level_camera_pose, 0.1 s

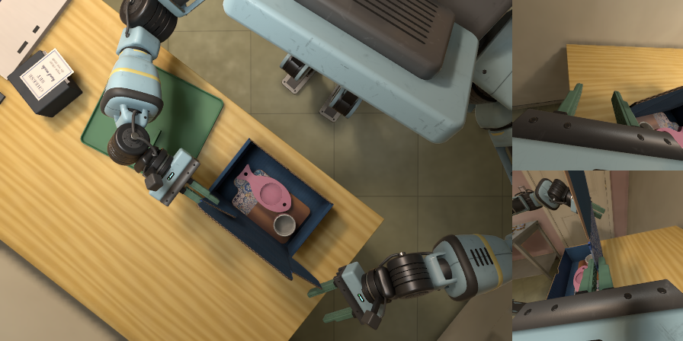R -116 822 -81, 75 31 -58, -61 -2 -79, 6. L 123 839 -307, -73 51 -46, -53 1 85, 54. Base. Camera 1015, -2 100 -1, 100 2 0
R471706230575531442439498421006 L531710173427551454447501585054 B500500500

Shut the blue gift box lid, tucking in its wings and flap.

R471706230574531441438497421005 L532710180427551455448501585054
